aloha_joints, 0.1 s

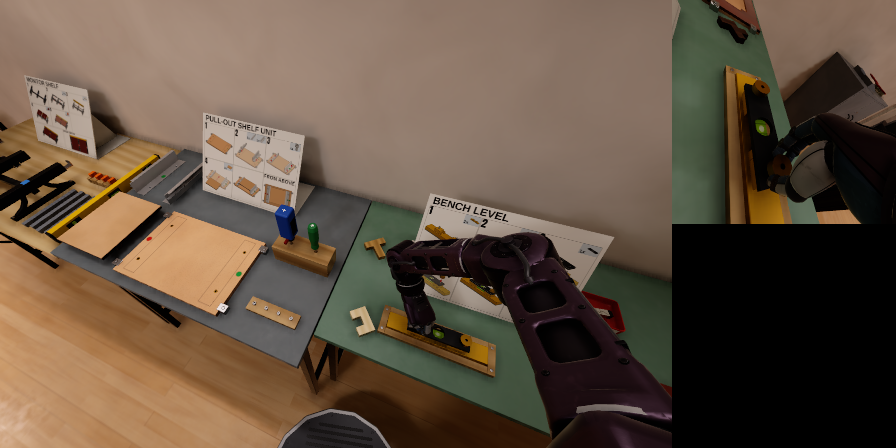R joints 70 15 -129 61 -77 79 13, 409 -166 890, 0 0 -100, -83 -56 0, 19, tips 11 24 104, 20 54 105, 5 57 105, -8 35 47, -18 35 43. Torso joints 869. Base. Camera 128 7 1586, 64 9 -77, 13 -99 0
[1.221, 0.269, -2.243, 1.070, -1.346, 1.372, 0.221, 0.23, 0.011, 0.024, 0.104, 0.020, 0.054, 0.105, 0.005, 0.057, 0.105, -0.008, 0.035, 0.047, -0.018, 0.035, 0.043, 0.869, 0.000, 0.000, 0.000]

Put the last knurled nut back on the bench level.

[1.158, 0.344, -2.107, 0.928, -1.125, 1.361, 0.467, 0.05, 0.014, 0.045, 0.097, 0.019, 0.045, 0.102, 0.004, 0.045, 0.101, -0.008, 0.035, 0.047, -0.018, 0.035, 0.043, 0.869, 0.000, 0.000, 0.000]
